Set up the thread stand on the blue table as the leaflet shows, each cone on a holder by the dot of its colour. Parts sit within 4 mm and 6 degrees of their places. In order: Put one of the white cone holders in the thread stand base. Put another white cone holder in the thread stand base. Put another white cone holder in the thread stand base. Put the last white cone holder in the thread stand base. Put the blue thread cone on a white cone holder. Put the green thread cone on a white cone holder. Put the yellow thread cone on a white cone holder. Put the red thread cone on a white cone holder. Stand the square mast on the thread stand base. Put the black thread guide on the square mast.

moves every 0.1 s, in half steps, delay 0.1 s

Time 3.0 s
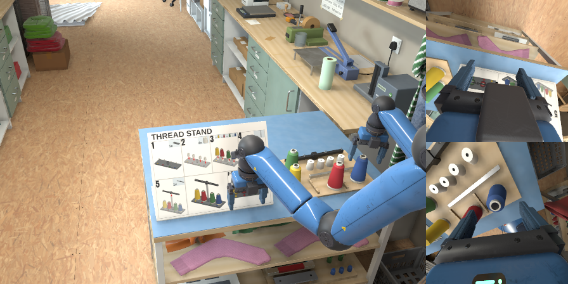C534 R643726553495600506599505489094e680693482 L528726490501599511403504476094e578690426

hold
R500492500504500501500 L501486499503500503500
R500478500510500504500 L504468496508500506500
R501468499515500510500 L513456485514500512500
R503464494521502513500 L523450469520500517500
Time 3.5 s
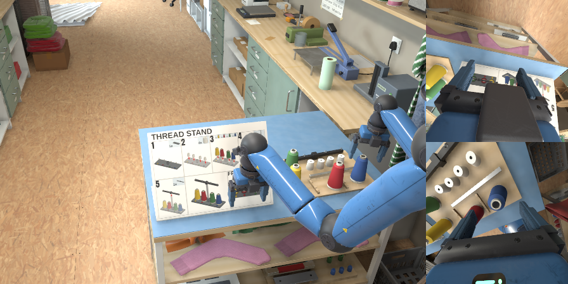C534 R642722553491599513599510490094e682694480 L529720489496598517403500476094e581691423

R507462487525502515500 L535456458522498520500
R510462482528500515500 L542464451525498520500
R517466469527500513500 L548472443524500519500
R525468454524500513500 L553478434520500517500
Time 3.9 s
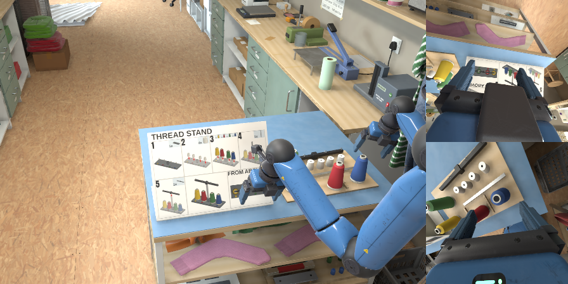C534 R645714549481593532597522492094e688698468 L538712478481592534404490474094e595698406

R532476441514500509500 L558484430513500510500
R536488434 L561490427
R531502445497498497500 L561498430499502499500
R520516464493498496500 L556506434494502497500
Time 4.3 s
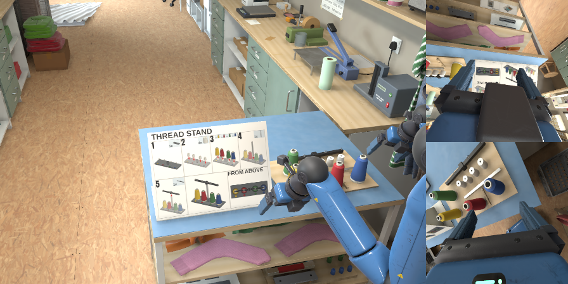C534 R652711535478590538597526494094e696699453 L551709462477589539404487474094e611698389

R510516482 L543514447496500496500
R503508494 L530522465496500496500
L516518482
hold
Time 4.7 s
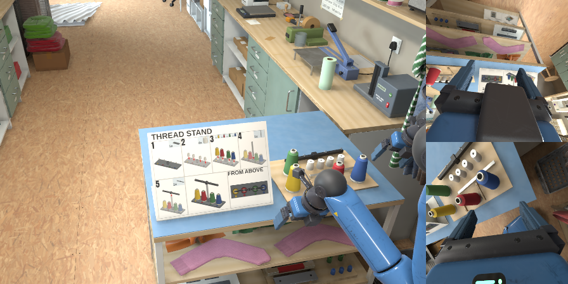C534 R653713533479591536597524494094e697699450 L558713454479591537404489475094e619696381

hold
L500500500
hold
B500502498
B500505496
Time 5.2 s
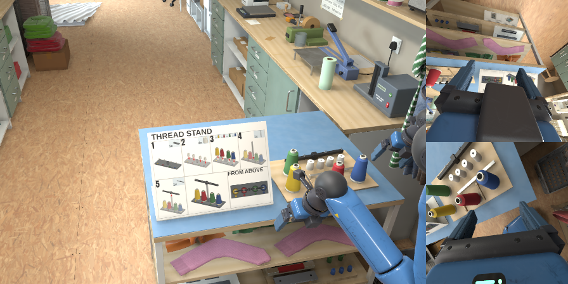C534 R653713533479591536597524494094e697699450 L558713454480591537404489475094e619696380

B499508495
B499510494
B499512492
B499515490
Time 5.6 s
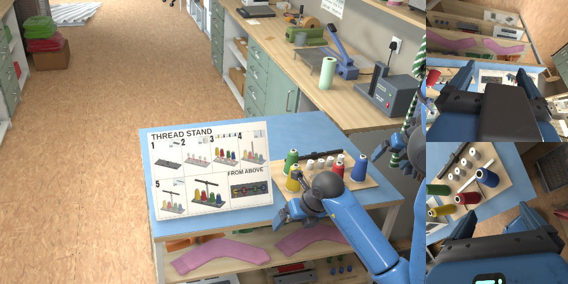C534 R652713530480591536597524492094e694699447 L556713453480591537403489477094e615696379

B498517489
B498519487
B499521486
B499524484
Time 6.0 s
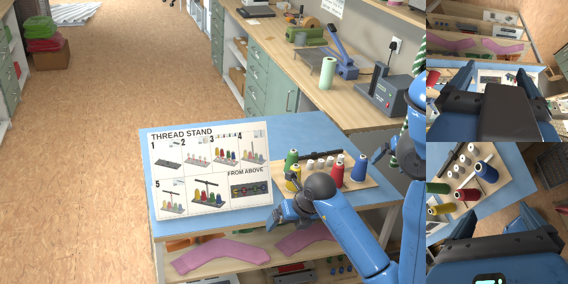C534 R650713526481591537596525488094e689699440 L551713452482591538403489481094e607696375

B498526482
B498528481
B498530480
B498532479
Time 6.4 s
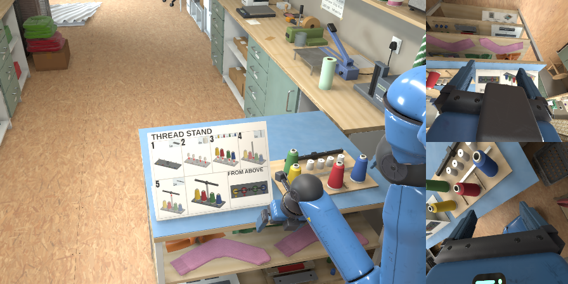C534 R647713519484591538595524482094e681699431 L544713451484591539402489486094e595696371

B497534477
B497536475
B498538474
B498540473
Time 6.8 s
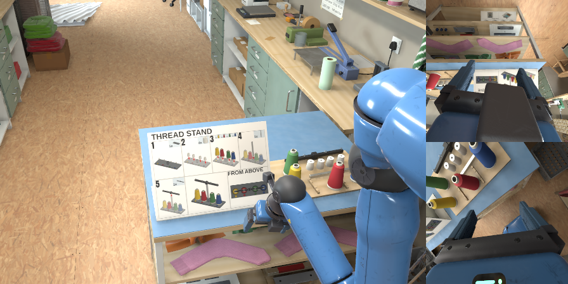C534 R643713510486591539594525475094e670699420 L534713450487591540401489494094e579696367

B497542472
B497544471
B498545470
B497546469
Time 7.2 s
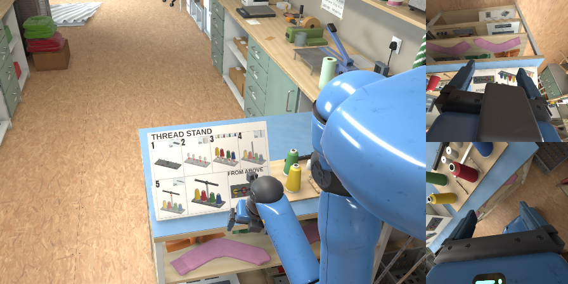C534 R636713500490591540591524467094e655699408 L523713450491591541401489503094e560696363

B497548468
B497550467
B497551466
B497552465
